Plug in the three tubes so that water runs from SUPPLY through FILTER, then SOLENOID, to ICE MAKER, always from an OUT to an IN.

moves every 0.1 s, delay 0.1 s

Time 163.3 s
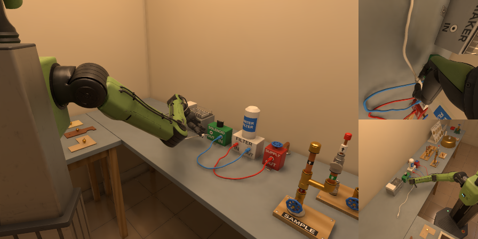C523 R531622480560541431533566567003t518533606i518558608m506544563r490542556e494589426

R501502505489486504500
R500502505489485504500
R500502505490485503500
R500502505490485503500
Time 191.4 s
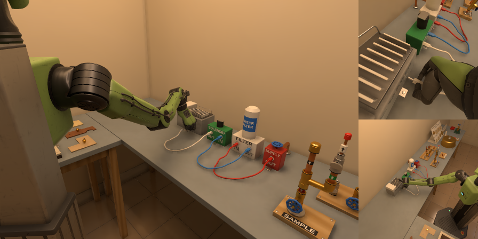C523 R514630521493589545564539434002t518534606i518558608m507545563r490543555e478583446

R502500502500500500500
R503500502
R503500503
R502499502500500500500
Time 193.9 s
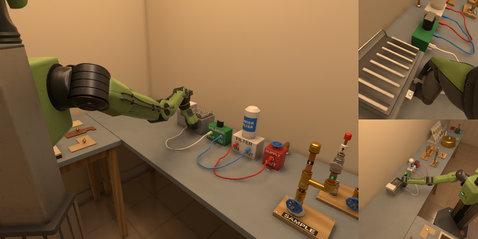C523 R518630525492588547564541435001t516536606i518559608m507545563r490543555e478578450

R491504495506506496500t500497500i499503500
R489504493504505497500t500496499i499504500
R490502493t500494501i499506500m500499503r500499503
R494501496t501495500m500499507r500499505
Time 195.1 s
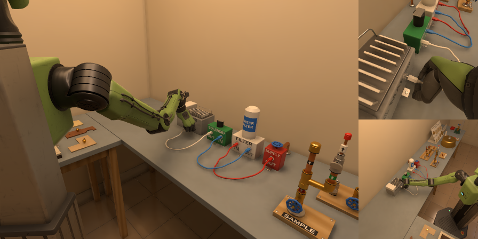C523 R514631522499585552561542433004t518533606i518561608m507544574r490540566e477586444

Rt500502500i500495500
Rt500503500i500500499
Rt500503500
Rt500503500i500501500
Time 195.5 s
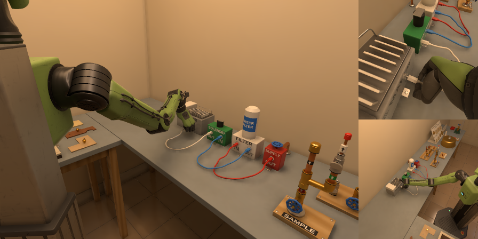C523 R514631522499585552561542433001t517535607i518558608m507544574r490540566e477586444

Rt501504497i502493497
Rt502514490i504483490m500500497r500500497
Rt503517488i504481487
R501499500t502516490i503484490m500500497r500500497
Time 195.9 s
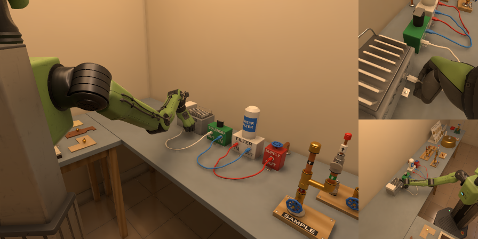C523 R514631522499586552561542433000t518538605i519555606m507544572r490540563e477586444

R502499501m500500497r500500497
R503499501t502519488i504482488m500500497
Rt503522485i505479485m500500497r500500497
Rt504525481i506476481m500500497r500501497
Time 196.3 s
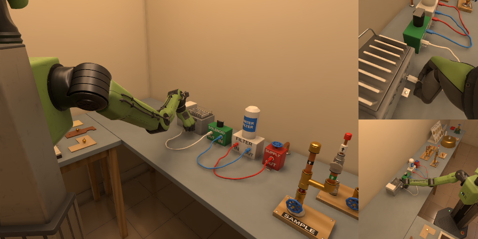C523 R514631522499586552561542433000t518538605i519555607m507544568r490540560e478586444

Rt505527478i507474478m500500497
Rt506530474i508472474m500500497r500501498
R503499502t506530475m500500497r500501498
R504499504i508471474
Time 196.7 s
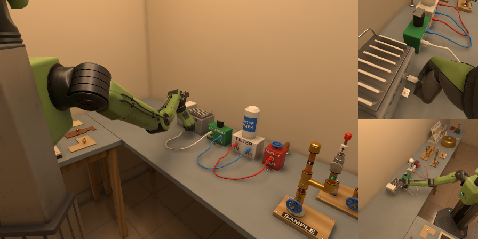C523 R514631522499586552561542433000t517539605i519555607m507544565r490541558e478586444

R506499506501500500500m500501498r500501499
R507499509502500500500
R508499511502500501500
R509500511
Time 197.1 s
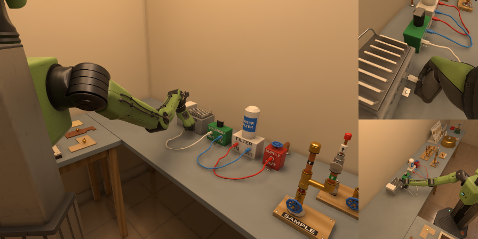C523 R514631523498585552560542433000t517541605i518558607m507545563r490543556e477584445

R511500512
R511500512502499500500
R511499512
R511499512
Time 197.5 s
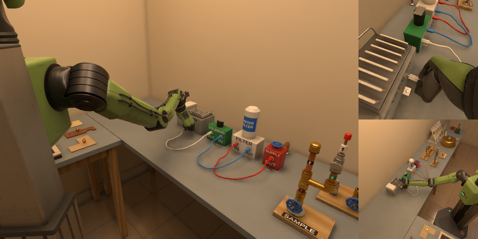C523 R514631523498585553560543433000t517543604i518559606m507545563r490543556e477584446

R510499512
hold
hold
R511499510
R512499509
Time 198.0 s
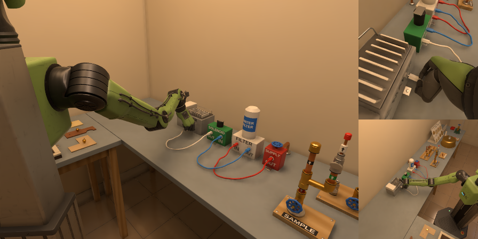C523 R514631523498585553560543433000t517543604i518560606m507545563r490543556e477584446

hold
R513498508
R513498508501499500500
hold
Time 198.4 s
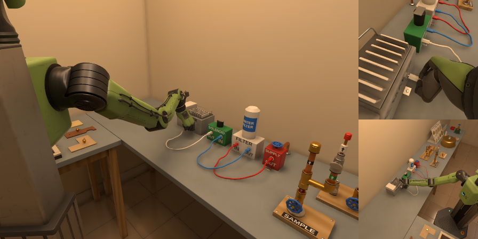C523 R514631523498585553560543433000t517543604i518559606m507545563r490543556e477584446

R510499506
R510499505
hold
R511499505501499500500
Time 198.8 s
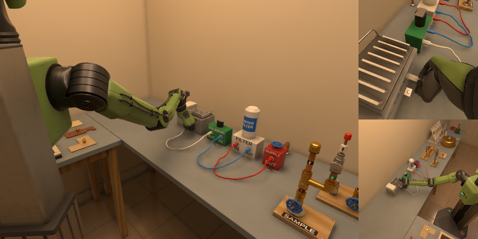C523 R515630524498585552560543433000t517543604i518559606m507545563r490543556e477584446

hold
hold
R507499502
R504500500500500499500
R501500498
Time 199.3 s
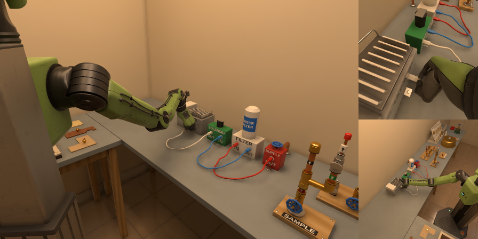C523 R515630524499585553561542433000t517543604i518559606m507545563r490543556e478585445

R499500497
R498500497
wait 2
Rt506526477i508469476
Rt504518487i505477485m500499502r500500502
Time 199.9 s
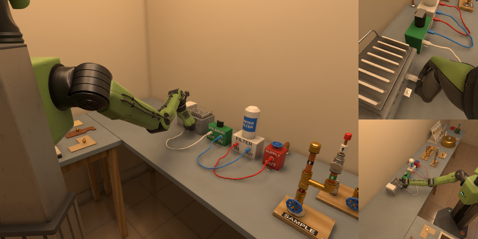C523 R515630523499585553561542433000t517543605i518559607m507545563r490543556e478585444

Rt500497500i501499498m500499506r500499505
R498500497t498478503i498517500m500497509r500500507
Rt497474502i497521500m499499508r500499506
Rt497476501i497520501m499500506r500499505
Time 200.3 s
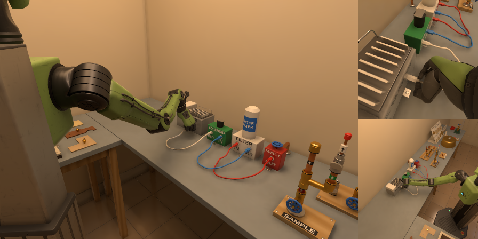C523 R514630522499585552561542433017t516525608i517571607m507542571r490542563e478586444

Rt500490499i499507500r500498503
Rt501498499
hold
R500499499i500499500
R500498498
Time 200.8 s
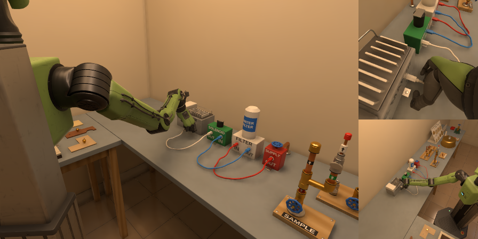C523 R514630522499585552561542433030t516516607i516578607m506543574r490540566e478586444

R500495496500500499500
R499490494501500498500
R497484490502500496500
R495479485503500495500
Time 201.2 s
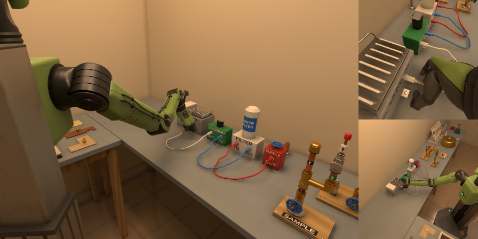C523 R514627521501585553562541433030t516516607i516578607m506543574r490540566e479588441

R491476481504500494500
R487474479506500494500
R484473478508499494500
R482472477509498494500
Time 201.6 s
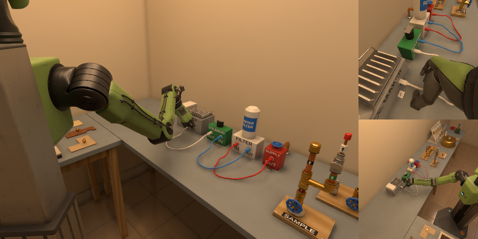C523 R510617513508580559566541436030t516516607i516578607m506543574r490540566e482595431

R479473476510497494500
R477474475511495494500
R476476477512494495500
R477477479512494496500
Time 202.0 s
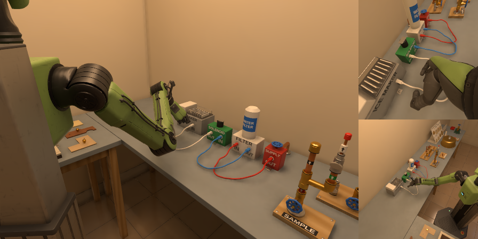C523 R502607504511571570572543445030t516516607i516578607m506543574r490540566e485599422

R479482482510494497500
R484486486507494497500
R491493493
R496498498501499500500
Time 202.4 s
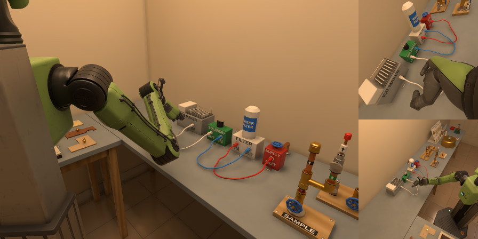C523 R493598496508559580579546459030t516516607i516578607m506543574r490540566e488601412

hold
hold
hold
hold
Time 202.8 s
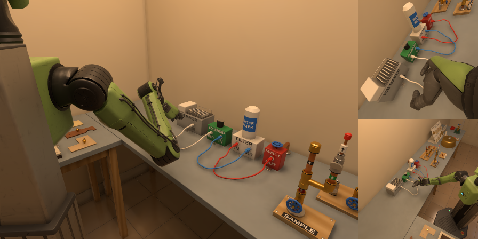C523 R493598496508559581579546459030t516516607i516578607m506543574r490540566e487601412

hold
hold
hold
hold
